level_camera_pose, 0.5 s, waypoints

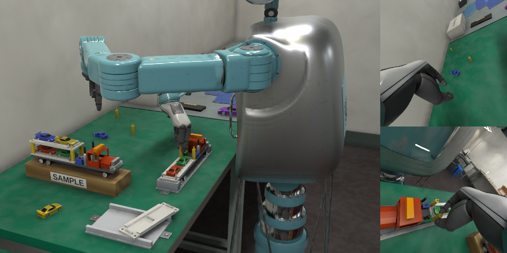R -24 520 1185, 0 100 -2, 41 -2 -91, 7, tips 15 30 124, 16 59 126, 7 45 63. L -287 411 1266, 0 100 0, 32 0 -95, 12, tips 15 -28 125, 16 -66 125, 6 -44 75. Base. Camera 589, 0 36 93, 100 -1 0
R494630546500600498541498409007t500500500i500500500m500500500 L428603567500600500532500405012t500500500i500500500m500500500 B500500500

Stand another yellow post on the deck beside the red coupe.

R493609559500600499516499401012t500497500i499507500m500497509 L440615596500600500532500405012
